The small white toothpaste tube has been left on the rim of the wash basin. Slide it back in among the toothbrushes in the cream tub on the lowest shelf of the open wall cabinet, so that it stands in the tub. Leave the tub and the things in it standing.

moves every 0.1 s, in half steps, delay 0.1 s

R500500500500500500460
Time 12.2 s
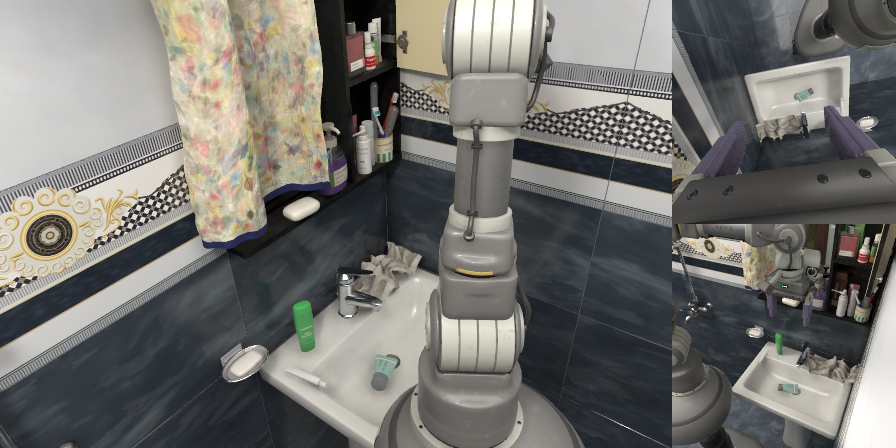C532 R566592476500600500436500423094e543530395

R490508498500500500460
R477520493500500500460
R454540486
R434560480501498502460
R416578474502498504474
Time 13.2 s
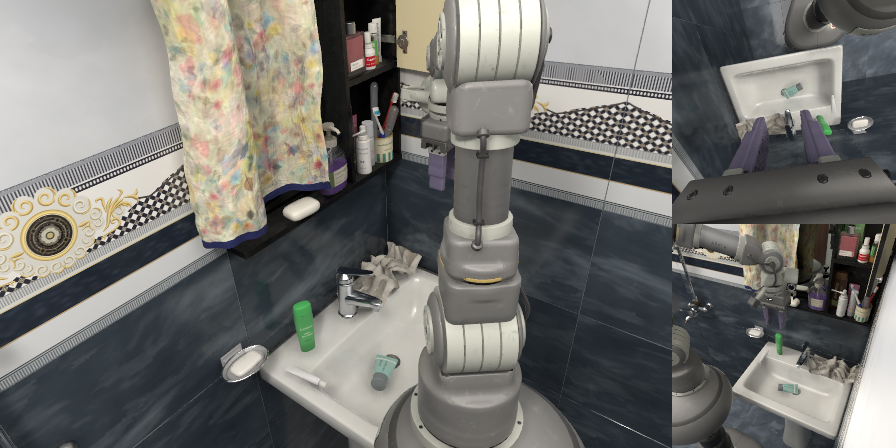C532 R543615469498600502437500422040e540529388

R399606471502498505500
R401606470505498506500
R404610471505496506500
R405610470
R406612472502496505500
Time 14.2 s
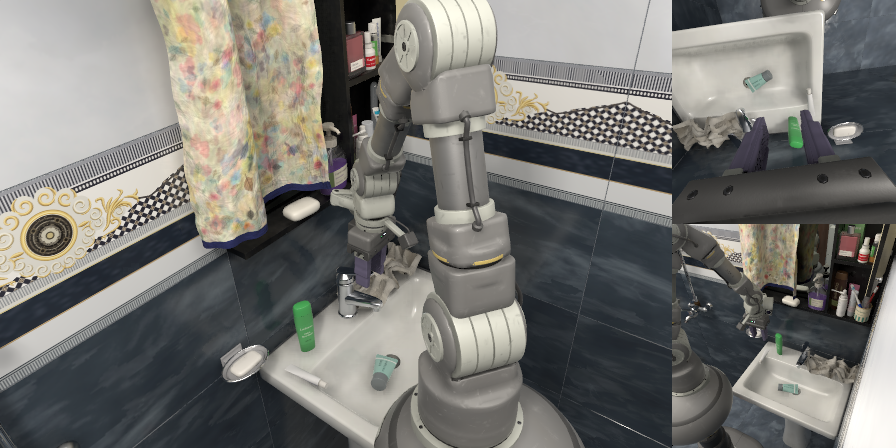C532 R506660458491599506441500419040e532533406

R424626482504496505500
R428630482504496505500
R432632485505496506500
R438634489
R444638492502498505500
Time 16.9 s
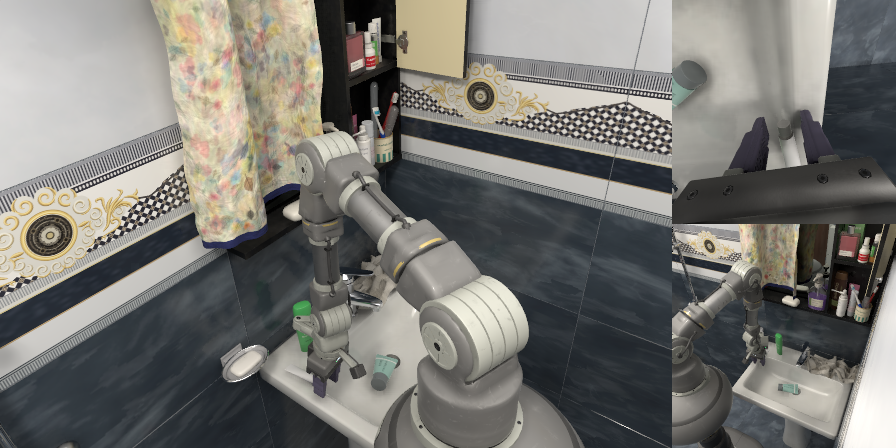C532 R478733455486598510444500417040e493591453

hold
hold
R499500498500500500473
hold
hold
hold
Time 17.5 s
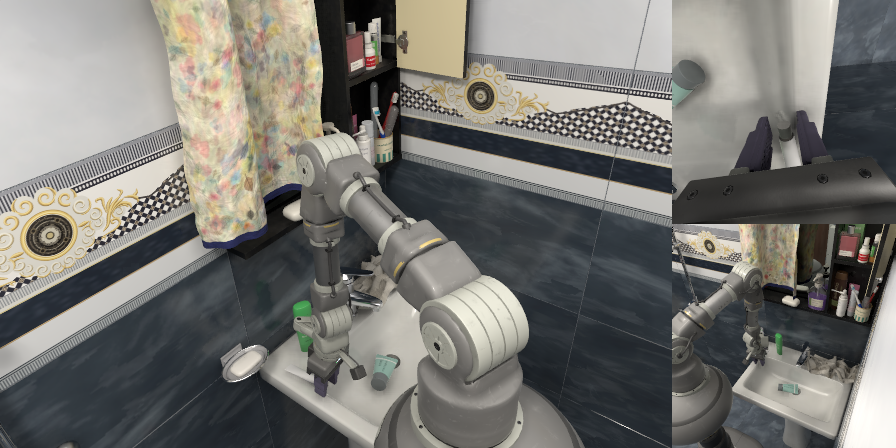C532 R478734455485598510444500417022e493591454

hold
R502500499500500500496
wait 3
R500482500500500500505
R503462501
R505432502
R510408507503496501500
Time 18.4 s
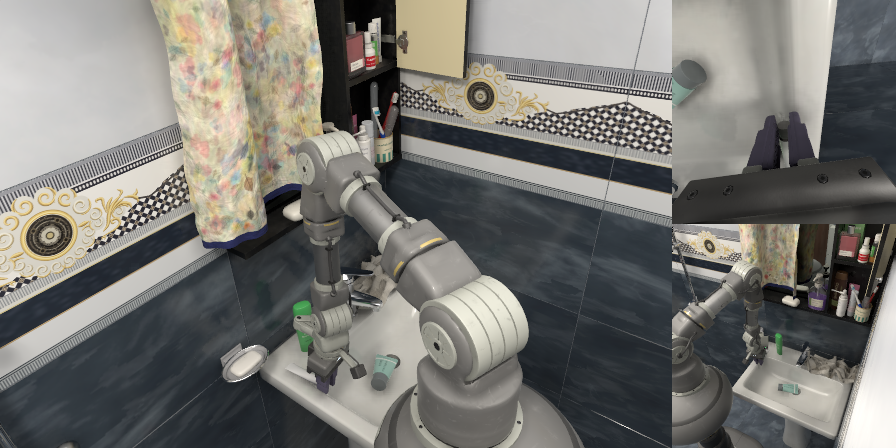C532 R478732455485598510444500417015e493590453

R515382513505484502500
R521366521513470505500
R524360529521454508500
R526364534528440509500
R528374538534434507500
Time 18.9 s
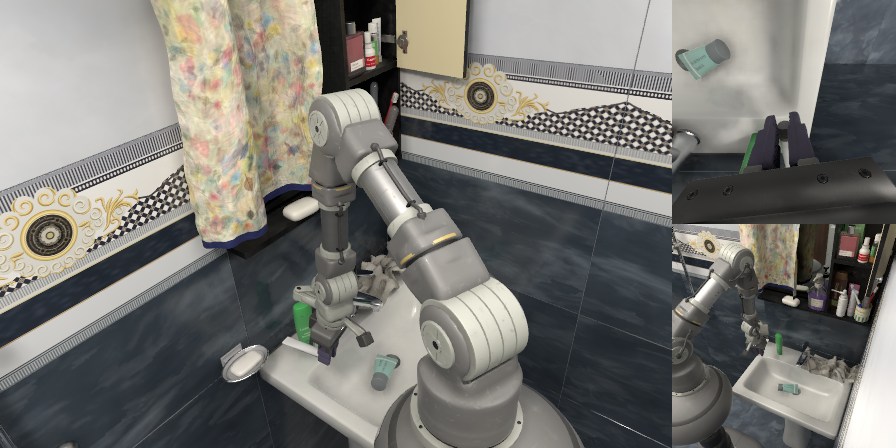C532 R481709458481597514455504411015e503568446

R530380541538430507500
R531386545541432503500
R532388547545432502500
R533390549547434501500
R534392551549436497500
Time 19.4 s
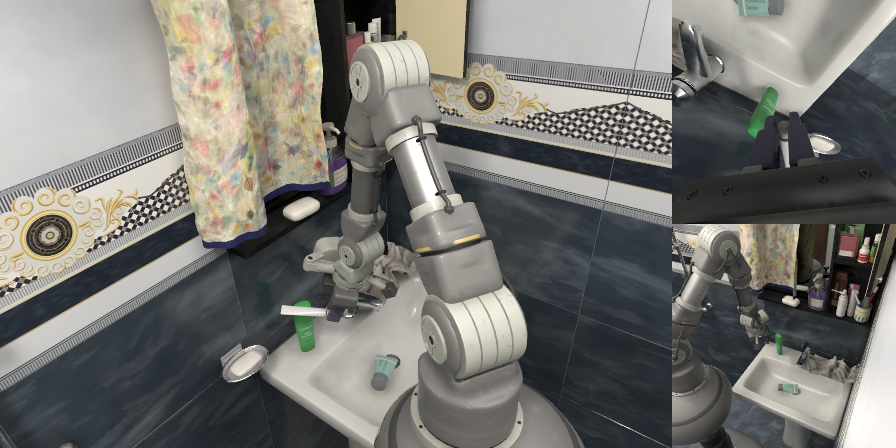C532 R487685467468591527498527404015e520550435

R537394553550440495500
R538394555554442493500
R539396557557444490500
R542396558558446487500
R542398560559448484500
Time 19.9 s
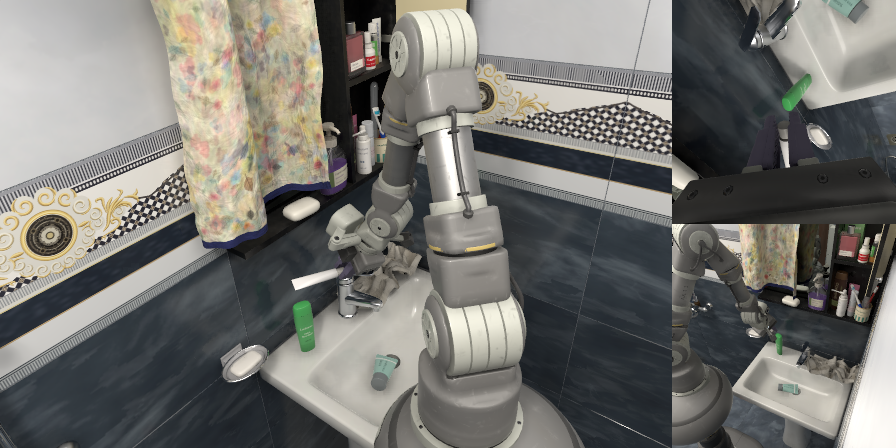C532 R494664477456580541537558427015e533539422

R543400562560452482500
R544402563561454479500
R545404565563458478500
R547406564564460476500
R548406566565464473500
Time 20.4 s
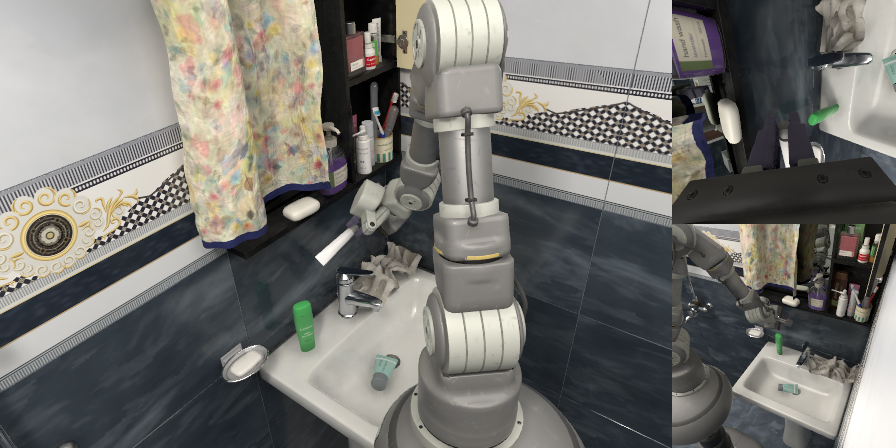C532 R502644489449566555563573472015e538534412

R548408568567468469500
R548408568567470468500
R549412570568474465500
R550414572567476463500
R550416572566480461500e515504509
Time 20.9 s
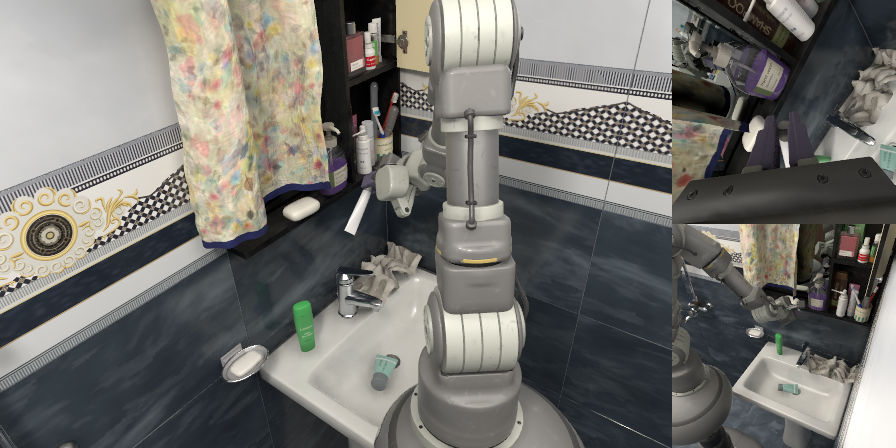C532 R511626503445548569578560520015e540533408

R551418574566484461500
R551420574565488460500
R550426572561490461500
R548432573552494465500
R547440569540498473500
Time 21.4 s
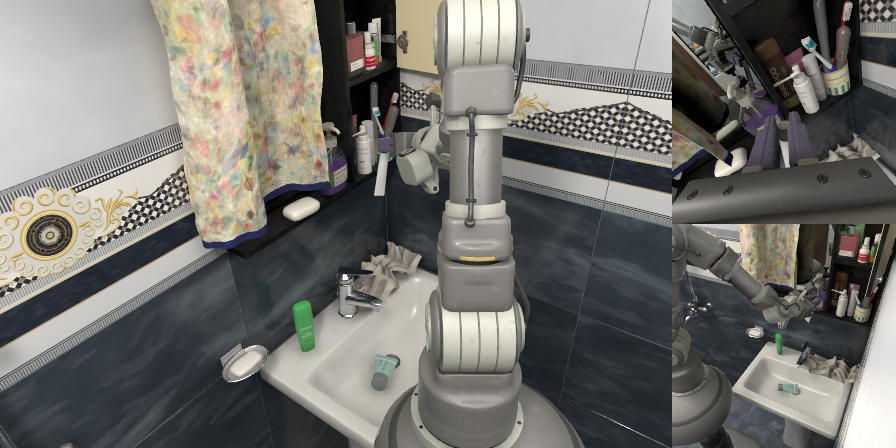C532 R521610518446528580584521549015e543534411

R540450559527500481500
R531464545
R519478527
hold
R502496504502500499500
